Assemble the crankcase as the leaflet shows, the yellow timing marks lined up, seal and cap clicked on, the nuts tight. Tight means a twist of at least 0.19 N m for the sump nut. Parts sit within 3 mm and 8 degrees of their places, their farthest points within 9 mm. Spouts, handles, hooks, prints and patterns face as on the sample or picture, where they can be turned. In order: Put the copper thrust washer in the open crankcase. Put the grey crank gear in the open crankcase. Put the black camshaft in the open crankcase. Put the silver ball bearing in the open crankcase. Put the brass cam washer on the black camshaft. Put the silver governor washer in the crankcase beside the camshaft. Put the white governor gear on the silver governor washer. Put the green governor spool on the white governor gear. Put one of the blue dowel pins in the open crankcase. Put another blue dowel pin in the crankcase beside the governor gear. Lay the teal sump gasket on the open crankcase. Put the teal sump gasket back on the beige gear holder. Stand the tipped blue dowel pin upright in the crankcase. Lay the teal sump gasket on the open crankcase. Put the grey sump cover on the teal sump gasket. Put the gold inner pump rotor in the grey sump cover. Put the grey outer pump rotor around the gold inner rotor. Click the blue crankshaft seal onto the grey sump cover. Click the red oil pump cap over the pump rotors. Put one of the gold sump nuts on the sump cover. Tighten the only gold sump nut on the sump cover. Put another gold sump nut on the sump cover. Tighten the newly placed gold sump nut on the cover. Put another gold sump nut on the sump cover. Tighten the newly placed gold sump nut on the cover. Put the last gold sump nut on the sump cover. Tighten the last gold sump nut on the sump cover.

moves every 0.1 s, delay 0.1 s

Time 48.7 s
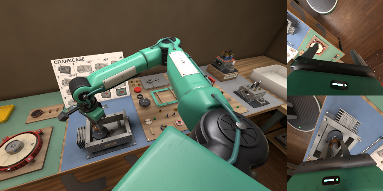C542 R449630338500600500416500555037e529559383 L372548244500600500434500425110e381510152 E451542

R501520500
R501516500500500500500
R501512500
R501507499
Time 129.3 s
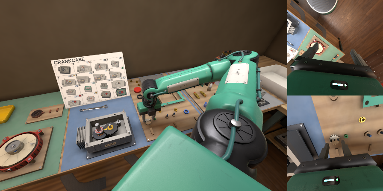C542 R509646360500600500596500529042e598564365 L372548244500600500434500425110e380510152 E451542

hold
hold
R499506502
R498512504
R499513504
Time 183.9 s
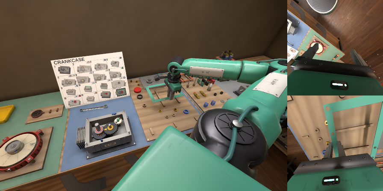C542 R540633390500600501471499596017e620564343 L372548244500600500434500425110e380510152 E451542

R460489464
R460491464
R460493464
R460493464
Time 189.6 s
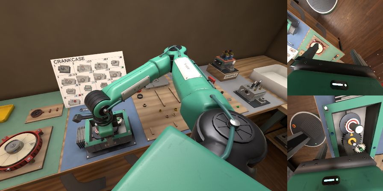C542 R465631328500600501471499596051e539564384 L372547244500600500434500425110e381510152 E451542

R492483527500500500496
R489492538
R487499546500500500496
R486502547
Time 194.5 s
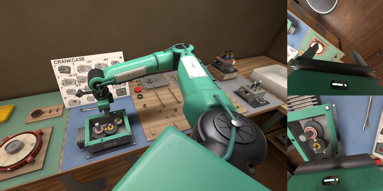C542 R456632360500600500471500596017e545564384 L372548244500600500434500425110e381510152 E451542

R500485499
R500482499
R501481500
R501484499
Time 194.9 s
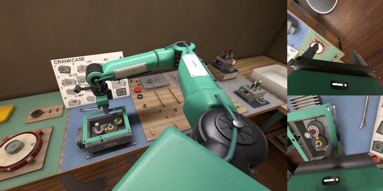C542 R456624359500600500471500596017e545562384 L372548244500600500434500425110e381510152 E451542

R501489499
R501494499
hold
hold
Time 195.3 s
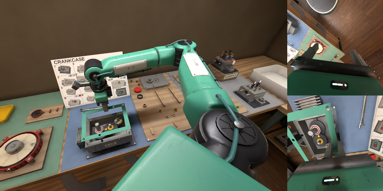C542 R456621359500600500471500596017e545561384 L372548244500600500434500425110e381510152 E451542

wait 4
R502491501
R504482502
R508475505
R513475509
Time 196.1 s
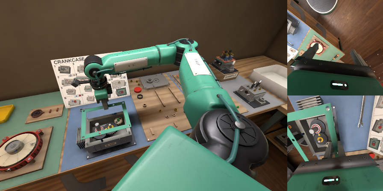C542 R457617360500600500471500596017e546560384 L372548244500600500434500425110e381510152 E451542

R522484518e523492497
R531496526
R538506531499500500500
R541513533
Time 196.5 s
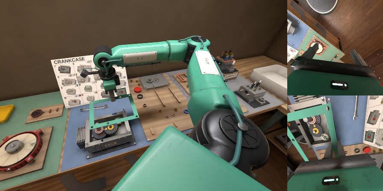C542 R467612369500600500471500596017e557557382 L372548244500600500434500425110e381510152 E451542

R541517534499500499500
R540519534
R539519533
R540519533500500500500
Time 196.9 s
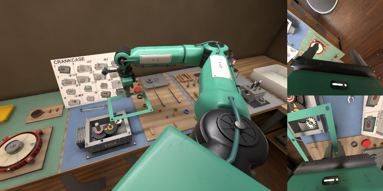C542 R485621384501600498471502596017e577562376 L372548244500600500434500425110e381510152 E451542

R541519533
R541519533499500500500
R540518533
R539518534
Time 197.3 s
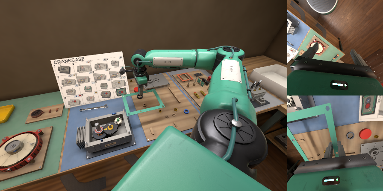C542 R502629399501600497471503596017e590564370 L372548244500600500434500425110e380510152 E451542

R539518533500500499500
R540518533
R540519533
R540519533500500500500
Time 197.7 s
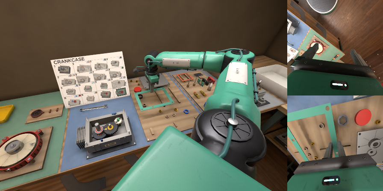C542 R519637413502600496471504596017e596564366 L372548244500600500434500425110e380510152 E451542

R540518533499500500500
R539517532
R534515528
R528513524
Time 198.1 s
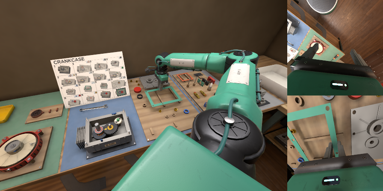C542 R535645426501600495471505596017e598565365 L372548244500600500434500425110e380510152 E451542

R519508515e497499503
R511504508e497499503
R504503503e497500503
R501506500e496502503
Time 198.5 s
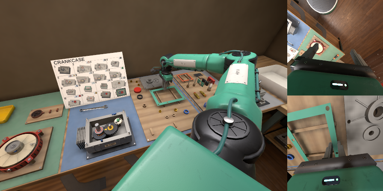C542 R541649431502600495471505596017e597565366 L372548244500600500434500425110e380510152 E451542

R499506499e496501503
R500505498e497500504
hold
R500500499500500500500
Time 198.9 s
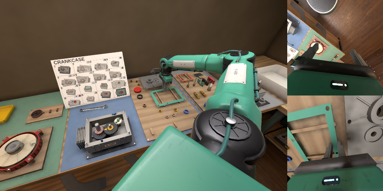C542 R541651431502600495471505595017e596565366 L372548244500600500434500425110e380510152 E451542

hold
hold
R500500499500500500513
hold
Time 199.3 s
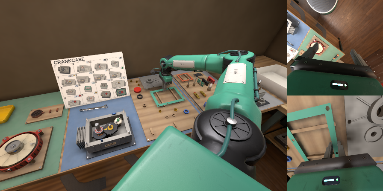C542 R541651431502600495471505595025e596565366 L372548244500600500434500425110e380510152 E451542

hold
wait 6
R500498498
hold
hold
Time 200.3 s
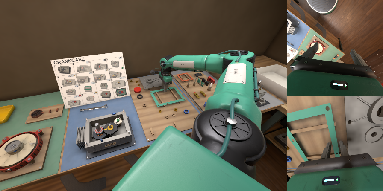C542 R541651431502600495471505595030e596565366 L372548244500600500434500425110e380510152 E451542

R500498498
hold
R500498499
R499494499
R498486498
R496475497
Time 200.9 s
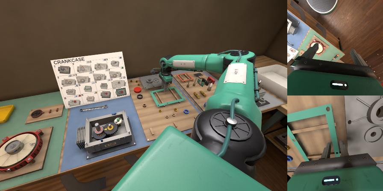C542 R540649431502600495471505595030e597565366 L372548244500600500434500425110e380510152 E451542

R493463496
R488457492501500498500
R482457484502500496500
R475465475502500494500
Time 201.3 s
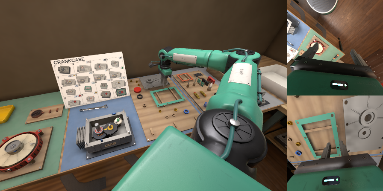C542 R535633428504600496471505596030e598563365 L372548244500600500434500425110e380510152 E451542

R470474468503500492500
R467484463503500491500
R465490460503500492500
R466493459503500492500
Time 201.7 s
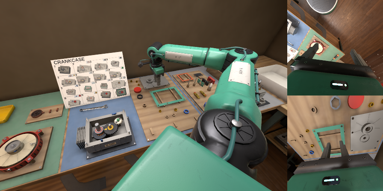C542 R522625414516599501472504596030e594563368 L372548244500600500434500425110e380510152 E451542

R466494459503499492500e475497515 Le499501501
R466494459503499492500
R465494459503500492500
R466494459503500492500
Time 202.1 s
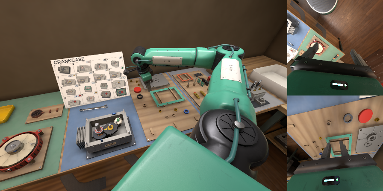C542 R507623397527596506471502596030e583562374 L372548244500600500434500425110e380510152 E451542

R466494459503500492500
R466494459503500492500e451497516
R465495460503500492500e447494515
R464497461503500492500e442487513
